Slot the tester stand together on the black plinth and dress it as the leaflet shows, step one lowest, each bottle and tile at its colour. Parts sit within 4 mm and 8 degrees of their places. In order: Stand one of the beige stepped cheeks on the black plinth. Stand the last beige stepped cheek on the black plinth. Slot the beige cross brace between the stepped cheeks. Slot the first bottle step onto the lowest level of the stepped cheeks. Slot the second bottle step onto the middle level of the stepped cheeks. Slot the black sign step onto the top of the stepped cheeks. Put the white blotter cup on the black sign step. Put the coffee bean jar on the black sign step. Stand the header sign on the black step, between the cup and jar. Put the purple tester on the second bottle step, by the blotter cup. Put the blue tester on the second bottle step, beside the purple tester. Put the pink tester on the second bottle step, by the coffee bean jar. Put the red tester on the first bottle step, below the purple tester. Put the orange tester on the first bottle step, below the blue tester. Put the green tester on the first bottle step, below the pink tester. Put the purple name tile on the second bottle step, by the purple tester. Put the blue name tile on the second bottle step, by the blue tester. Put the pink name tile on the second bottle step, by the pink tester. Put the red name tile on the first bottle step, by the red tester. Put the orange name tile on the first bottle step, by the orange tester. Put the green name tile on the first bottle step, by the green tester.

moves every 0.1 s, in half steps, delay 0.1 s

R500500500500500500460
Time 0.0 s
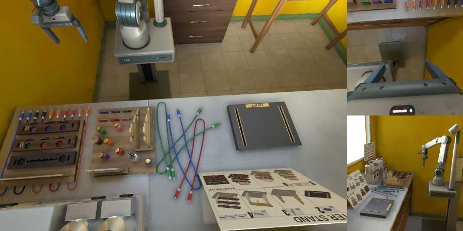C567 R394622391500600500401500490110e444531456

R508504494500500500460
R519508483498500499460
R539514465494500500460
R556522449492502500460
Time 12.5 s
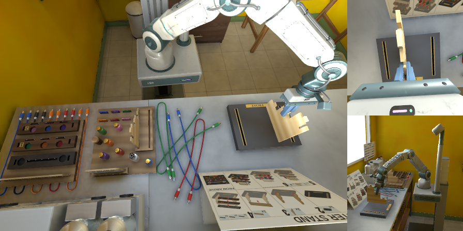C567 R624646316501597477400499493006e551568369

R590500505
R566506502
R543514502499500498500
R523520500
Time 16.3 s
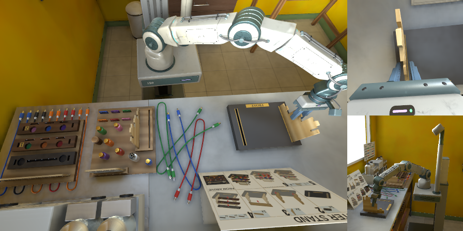C567 R642661318501598479400500493024e563587367

R499482502
R499460504
R494434507
R481426507
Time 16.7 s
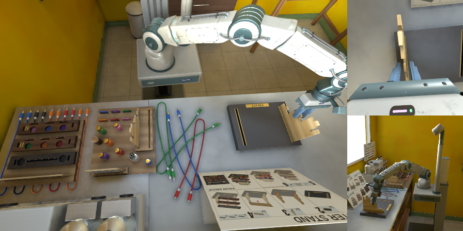C567 R642654319501598479400500493024e562584368

R447442504
R411468498
R388486493
R383492494
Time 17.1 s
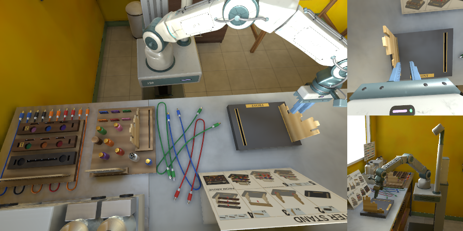C567 R626646319502598478400500493024e549566370

R383496496
R383496496
R383496494
R383494494
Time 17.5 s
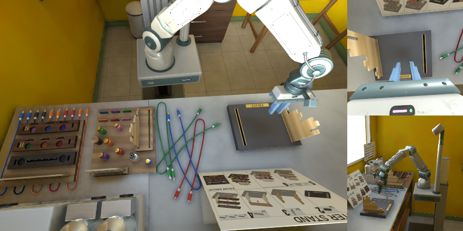C567 R602645318502598478400500493024e533551373

R383496494
R383496494
R383496494
R383494494
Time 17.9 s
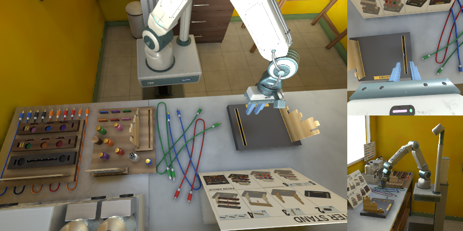C567 R578644317502598478400500493024e518541378

R383494494
R385496495
R385496495
R385496495
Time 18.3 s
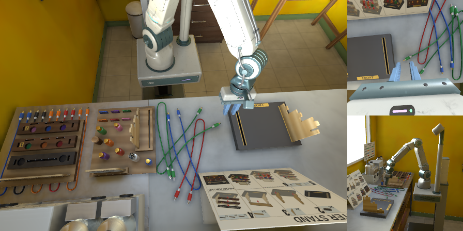C567 R554643316502598478400500493024e505536383

R383494494
R385496495502500501500
R383496494
R383496494
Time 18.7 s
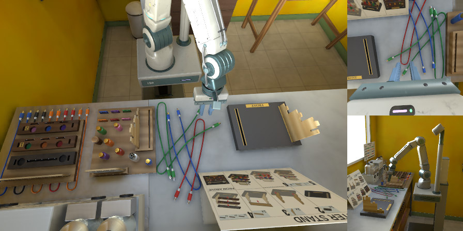C567 R529642315502598479400501493024e494533390

R383494494
R385494495
R385496495
R383496494
